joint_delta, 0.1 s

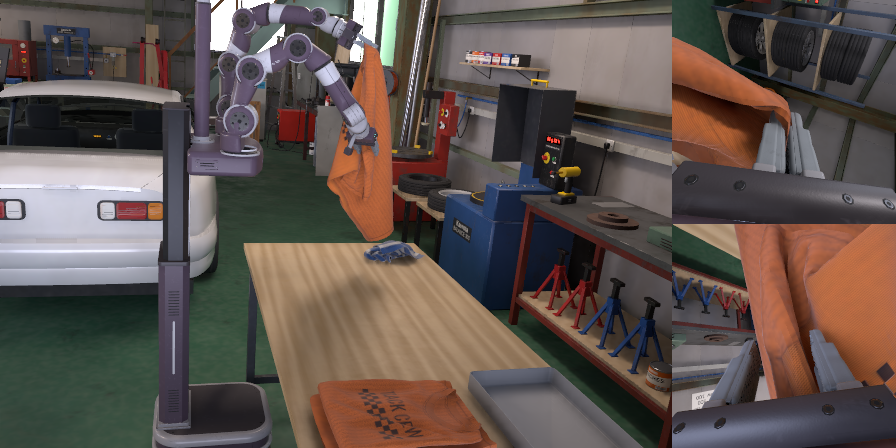R joints 10 10 38 94 82 46 -131, 519 -109 1316, 45 64 -62, -82 57 -1, 54. L joints -23 -2 6 86 1 24 -90, 535 -16 1667, 83 -36 -42, 38 -16 91, 7. Torso joints 992. Base. Camera -106 -2235 1654, 23 93 -27, 97 -22 7

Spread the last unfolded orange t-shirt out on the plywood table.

R501504497497493504503492 L500500500500500499500498 B500500500
